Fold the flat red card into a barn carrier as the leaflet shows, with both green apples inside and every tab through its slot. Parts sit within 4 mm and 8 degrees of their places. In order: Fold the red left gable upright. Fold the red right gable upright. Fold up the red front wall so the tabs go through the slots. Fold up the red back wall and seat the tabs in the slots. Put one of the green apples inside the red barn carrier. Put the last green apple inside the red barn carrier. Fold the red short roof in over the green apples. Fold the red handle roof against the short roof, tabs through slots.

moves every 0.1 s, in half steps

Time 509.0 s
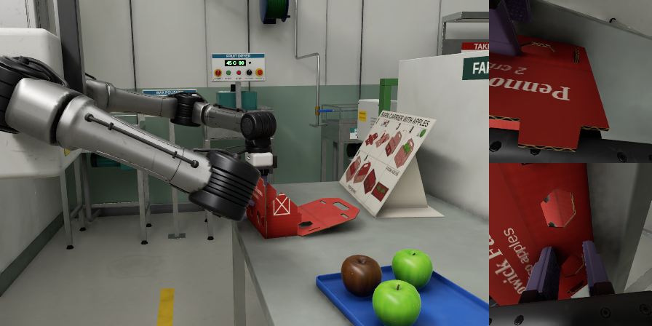C510 R501576510582553520448585488030e491540425 L508571530500600500475500597002e453517590

R517502502
R514502502e504490499
hold
hold
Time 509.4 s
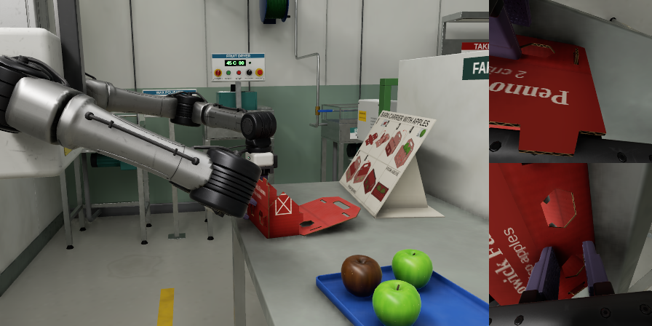C510 R503576510582553520448585487030e492539425 L509571531500600500475500597002e453517590

hold
R489502496
R473502488500500500540
R470502465500498503540
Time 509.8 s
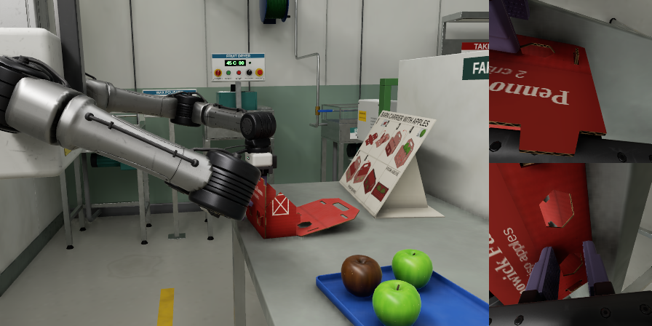C510 R499576509582553520448585487030e491540425 L508571530500600500477500597002e453517590

R479502440501498507540
R497500418502494519540
R511498407504488530540e501464375
R519496401504486535540e492450361
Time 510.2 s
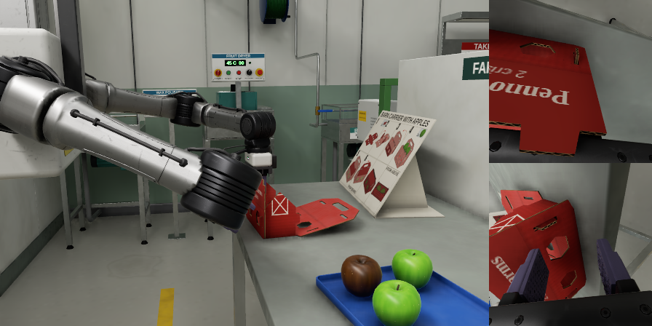C510 R499576491571565526436576485062e491537406 L508571530500600500477500597002e453517590

R520496403504486535536e481446362 L502500499499500498500
R520500413504486535500 L497498500501500494500
R526502426504486535500 L492498499501500489500
R536502449504486535500 L490496497503500485500
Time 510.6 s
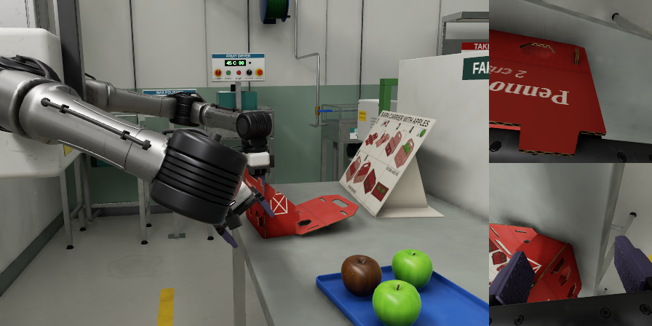C510 R504576474550580534421558480094e486526379 L507571530505600501477501597002e452517591

R545504470504486535500 L489496499504500482500
R551508490504486535500 L489496499505500481500
R555510505504486535500 L486496498504500479500
R560510514503486536500 L488496497504500479500
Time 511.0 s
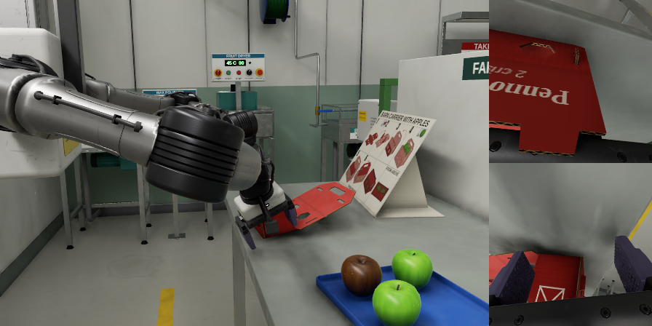C510 R514578472527588540412539473094e486519375 L505570529518598504477501597002e450517594

R562510517504486535500 L489496499505500481500
R562510520503486533500 L490498497505500483500
R562510520503486533500 L490498497503500488500
R560508521504486535500 L494500499499500493500
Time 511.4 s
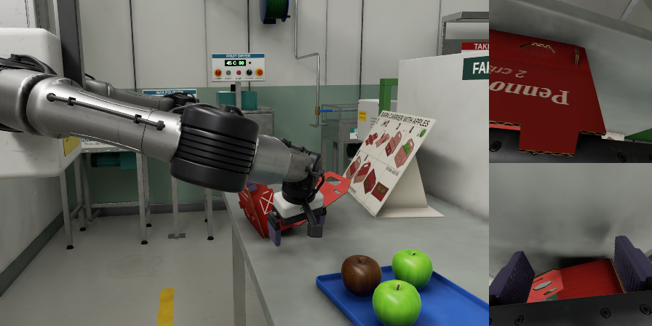C510 R529580476496590543408514463094e491519385 L502569529531595507477500597002e448517596

R554508526504486535500
R535502544504490525500 L500500500500500500500
R512496557502494516500
R494486538 L500500500
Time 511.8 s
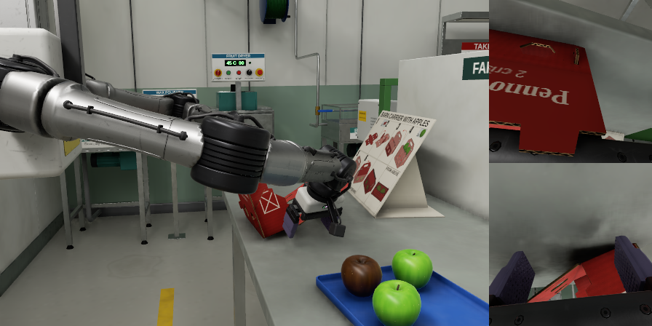C510 R534580486478587545410499457094e495523401 L502569529531595507477501597002e448518596

R487480510e506482501 L504500502498500504500
R489482496 L507500499497500512500
R492490496 L513502500496500518500
R490494497 L515504503496500521500e511492489
